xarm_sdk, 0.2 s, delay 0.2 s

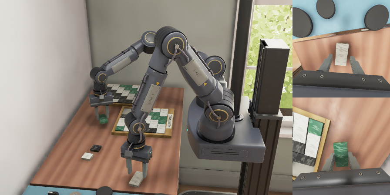R 606 -47 53, 0 1 -100, 91 41 0, 39. L 368 348 40, 0 0 -100, 97 -24 0, 52. Base. Camera 189 1340 864, 12 -89 -44, -99 -13 -2
right.set_servo_cartesian([605.7, -46.6, 53.2, 179.9, -0.4, 114.1])
right.set_gripper_position(299)
left.set_servo_cartesian([367.6, 347.8, 40.5, -180.0, -0.2, 75.8])
left.set_gripper_position(400)
base.move(0.0, 0.0, 0.0)

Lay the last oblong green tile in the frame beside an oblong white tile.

right.set_servo_cartesian([554.6, -86.8, 67.2, 180.6, -2.0, 84.7])
right.set_gripper_position(222)
left.set_servo_cartesian([367.7, 347.7, 40.6, -180.0, -0.3, 75.8])
